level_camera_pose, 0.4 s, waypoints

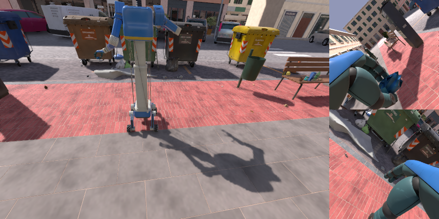R -103 246 2398, 0 100 0, -8 0 100, 96, tips 15 -12 123, 21 106 124, 4 106 125. L -883 505 1946, -42 91 -4, 90 42 7, 33, tips 15 -22 124, 21 -70 125, 4 -69 125. Base. Camera 1512, 3 56 83, 100 -5 0
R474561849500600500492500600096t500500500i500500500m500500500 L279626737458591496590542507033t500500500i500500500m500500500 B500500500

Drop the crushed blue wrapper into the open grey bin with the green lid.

R475561849500600500492500600096 L279626736458591496590542507018t501494499i500506499m500501499 B443462519
